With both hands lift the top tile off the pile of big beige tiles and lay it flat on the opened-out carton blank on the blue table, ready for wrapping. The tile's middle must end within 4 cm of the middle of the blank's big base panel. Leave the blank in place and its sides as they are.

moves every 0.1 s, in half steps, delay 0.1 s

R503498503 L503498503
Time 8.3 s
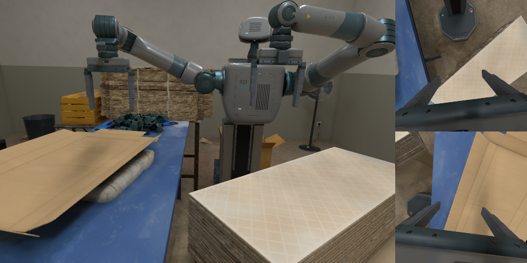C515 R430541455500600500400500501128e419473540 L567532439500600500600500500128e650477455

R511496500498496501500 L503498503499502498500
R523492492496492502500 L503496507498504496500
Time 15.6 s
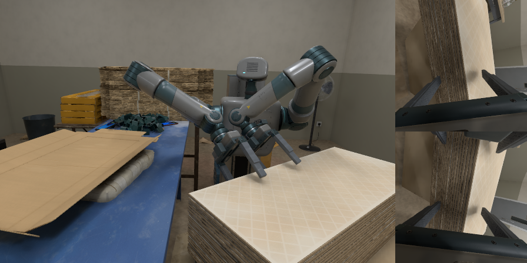C515 R549593414545562436535422449128e449512487 L585592439556561444534421449128e613497471

R504532498 L503528497
R498522505 L496520506
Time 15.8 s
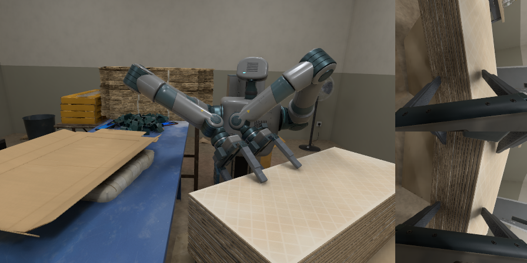C515 R550596413545562436535421449128e449515484 L586596438556560444534421449128e612499470

R489522514 L488514512
R472522526 L472514526
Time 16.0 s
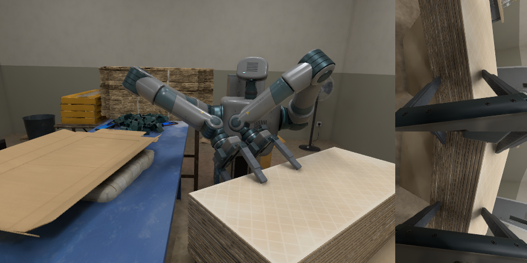C515 R550596413546560434534420451128e448517483 L586596438557559443534420451128e611500469

R454522540e459514536 L454514540
R438522552 L439512551
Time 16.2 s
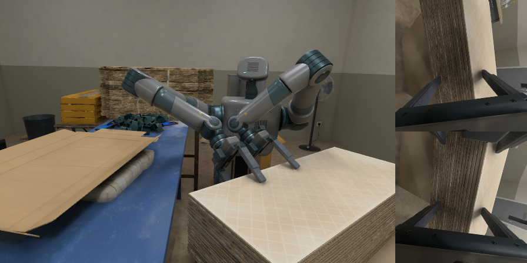C515 R548596414546559434534419451128e446519484 L584596439557558442534419452128e609501470

R427522557 L428512556
R425520557 L427512557508502503500
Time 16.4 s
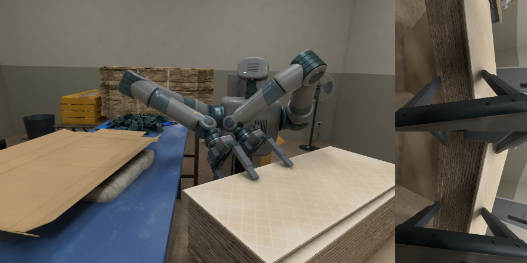C515 R543596419547558434534419452128e441521488 L579597443557558442534419452128e604501471

R430520555509500505500 L430512555
R441520546 L440512548e461522502
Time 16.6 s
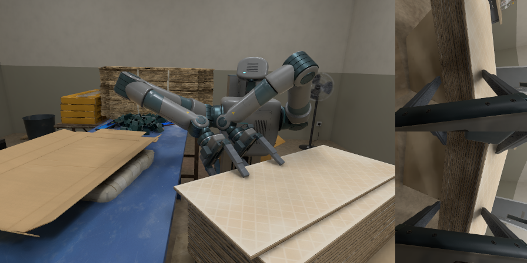C515 R537596423547558433534419453128e435523495 L573597447558558442534419452128e599502473

R455520537 L453512538e478532486
R471520524 L470512526e493532479
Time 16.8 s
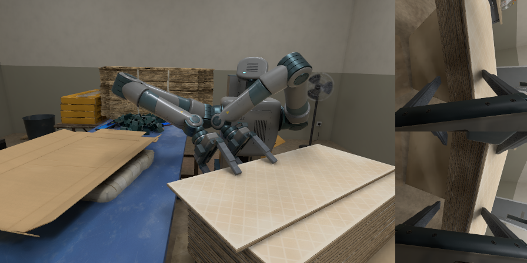C515 R532596426547558434534419453128e430524501 L568597451558558442534419452128e594503474

hold
hold
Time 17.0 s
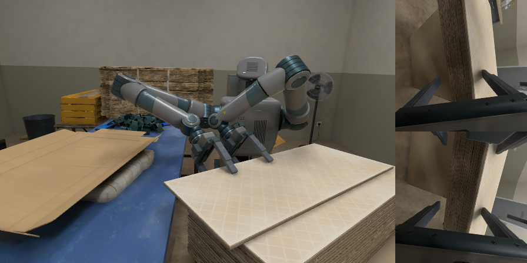C515 R530596428547558434534419453128e428525505 L566597452558558442534419452128e592506473

hold
R494508507 L494500507
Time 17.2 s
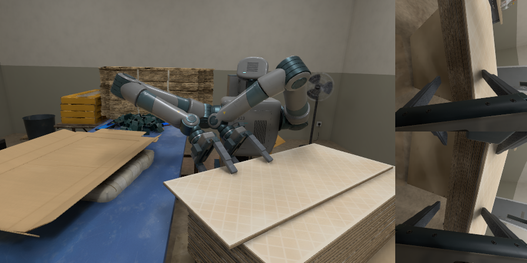C515 R530596428547558434534419453128e427525505 L566597453557558442534419452128e592506473

R498496505 L498488505
R514482498505504502500 L514474498505502502500
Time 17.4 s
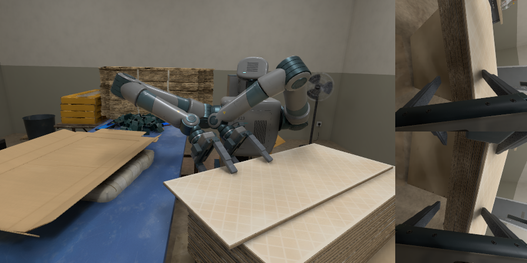C515 R530596428547559434534419452128e428525505 L566596453557558442534419452128e592506473

R537470490502504499500 L539462489499502498500
R567462479495502498500 L569462478494502496500
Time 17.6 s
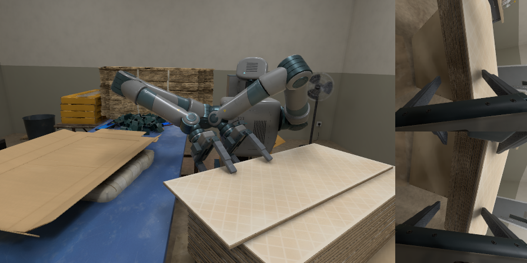C515 R530595428546560434534420451128e429522506 L566594452557559443534420450128e594505473

R588466472491502495500e551492423 L589468469490502493500
R599472467489502494500e558506409 L600474464488502492500e562464501
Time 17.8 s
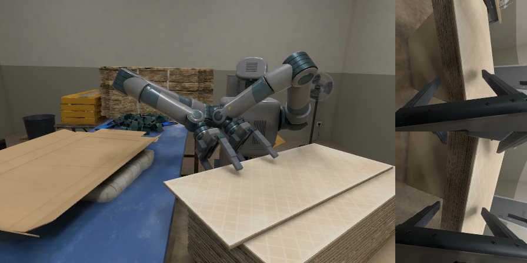C515 R536592426546559433533419452128e432519502 L572591451557557441532419452128e599502472

R596472466488502492500 L598476463488502492500e549452522
R582468472488502492500 L583470470488502492500e539450529
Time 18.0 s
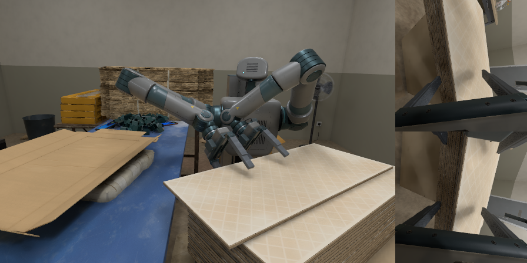C515 R545590423547556431531417454128e438519494 L581589447558554439530416454128e604500472

R564462481490502493495 L564464481491500495495e537460523
R537456490 L538458492e532468519
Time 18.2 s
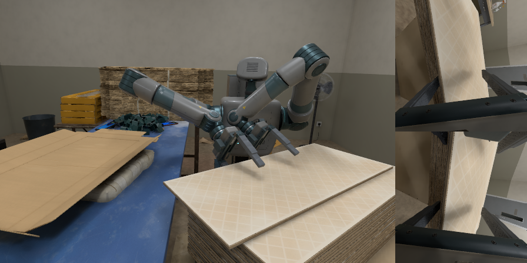C515 R551587421547553429529415456126e443519488 L588587445559551437528414457128e608495475

R517450499497500497475 L517450499497500499475e528472518
R504440505 L502442505499500498500e520468526
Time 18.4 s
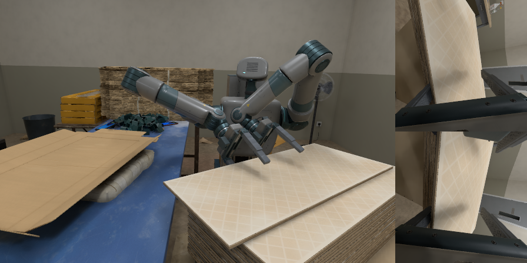C515 R554584420548551429528414457110e446518485 L591584444559550436528414458110e611492477

R499428507497500499471 L497430508499500498471e519456542
R500424509 L498426510e522454545
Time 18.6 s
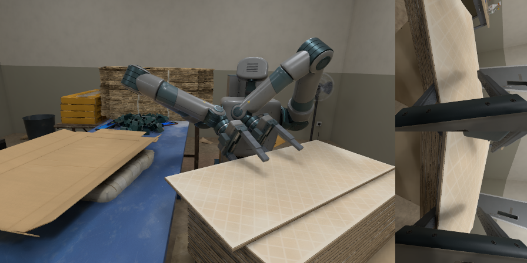C515 R554580420548550428527413458085e446516487 L591579444559548436526413459086e613490479

R502422505498498501469 L503424503498500501469
R506428499 L504430500
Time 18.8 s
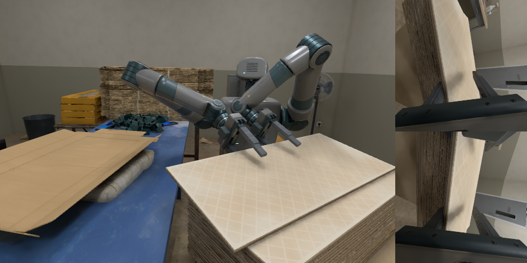C515 R554573420549549428526413459057e445512490 L591573444560548436526412459057e614485483

R508434492501500502460 L508434494501500502460
R510442489501500502460 L509442490500498500460
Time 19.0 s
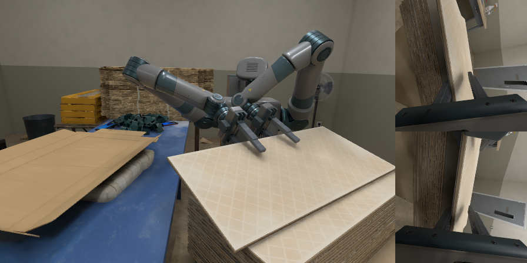C515 R555568420549548428527412460029e446508494 L591567444560547435526412459029e616482486

R511452491501500502480 L509452491500500500481
R507470497 L507470495
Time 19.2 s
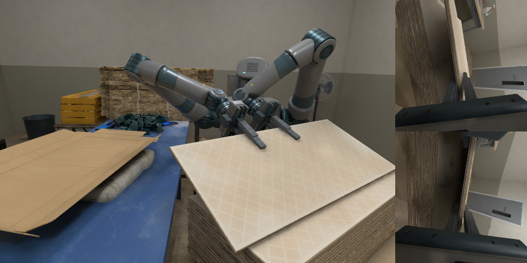C515 R556562418550546426525411462013e447505496 L592562442560545434525411462012e619480488

R504482500 L504482500
R502488504 L502488504
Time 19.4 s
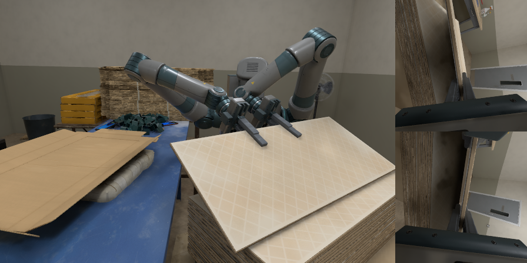C515 R556560417550545426525411462009e447503497 L593559441561545434524411462009e621479489

R502488505 L502486504
R501480506 L501480506503500503500
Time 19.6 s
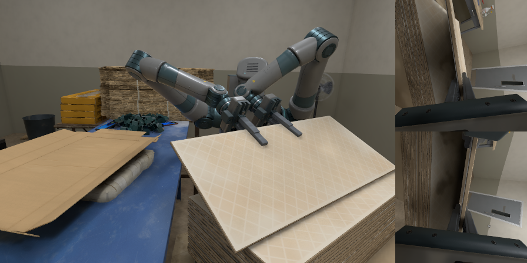C515 R556559417550546427525411461009e448502497 L593559441560546435525411461009e621479489

R501468506 L501470506
R501454506 L501456506
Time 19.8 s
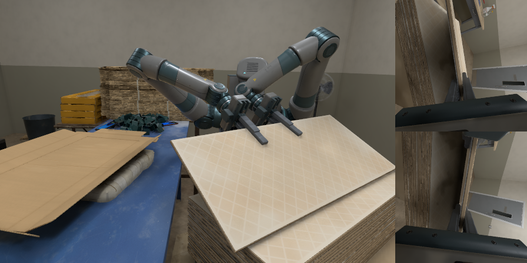C515 R556558417550548428526412460009e449500498 L593558441560547436526412460009e622479489

R502444505e510470528 L502444505
R502440505e497488519 L502442505
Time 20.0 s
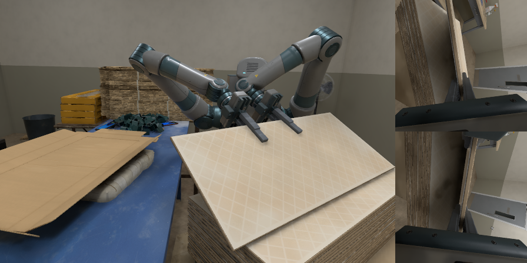C515 R556556417549552430528414457009e451496502 L592556442559551438528415456009e625478490

R502444504e481514502 L502444504
R499458503 L499460503
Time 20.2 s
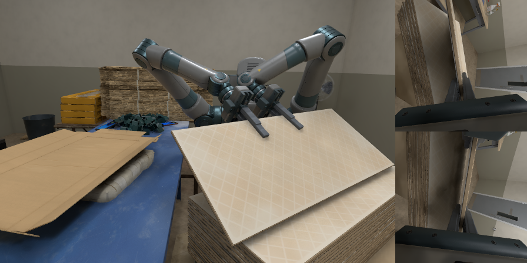C515 R556552417548553430529415455009e454491505 L593552442558553438529415455009e628477491

R499474503
hold
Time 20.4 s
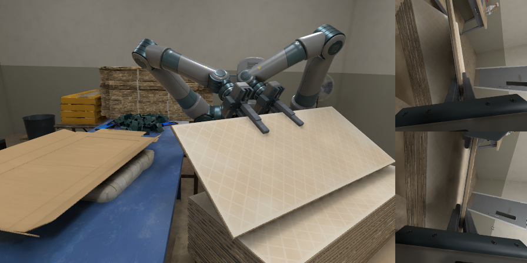C515 R556550417548552430529415456009e453491506 L593550442558552438529415456009e629476492

hold
hold
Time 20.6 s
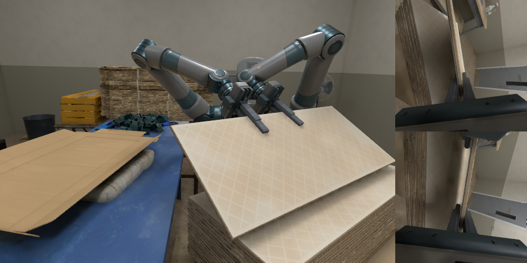C515 R556550417548552430529415456009e453491506 L592550441558552438528415456009e629476492

hold
R492484506489504496500 L495484502489504494500
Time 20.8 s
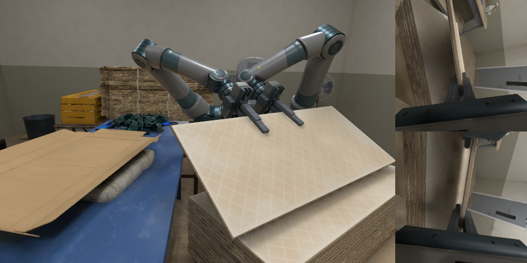C515 R556550417548552430529415456009e453491506 L593549441558552438529415456009e629476492

R480482509489510496500 L487480495490510493500
R459476512492520497500 L472476486490520493500
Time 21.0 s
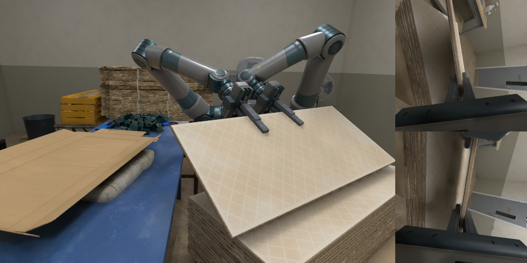C515 R556549417547552429528415456009e453491506 L592549441558552437528415456009e629476492

R441472515492528497500 L458472479491528495500
R423468519491536500500e472504534 L443468470489536496500e499498503
